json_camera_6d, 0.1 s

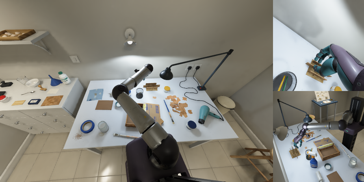R 78 -134 980, 0 66 76, -6 -75 65, 13, tips 15 33 124, 23 61 125, 6 60 125, -10 40 66, -21 39 60. Base. Camera 848, 0 -65 -76
{"arm": {"position": [0.078, -0.134, 0.980], "rotation": [-0.998, 0.043, -0.036, -0.056, -0.754, 0.655], "gripper": 0.013, "thumb": [0.015, 0.033, 0.124], "index": [0.023, 0.061, 0.125], "middle": [0.006, 0.060, 0.125], "ring": [-0.010, 0.040, 0.066], "little": [-0.021, 0.039, 0.060]}, "base": [0.000, 0.000, 0.000]}

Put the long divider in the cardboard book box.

{"arm": {"position": [0.092, -0.130, 0.996], "rotation": [-0.998, 0.043, -0.036, -0.056, -0.754, 0.655], "gripper": 0.013, "thumb": [0.015, 0.032, 0.125], "index": [0.024, 0.061, 0.126], "middle": [0.006, 0.061, 0.125], "ring": [-0.010, 0.040, 0.067], "little": [-0.021, 0.039, 0.060]}, "base": [0.000, 0.000, 0.000]}
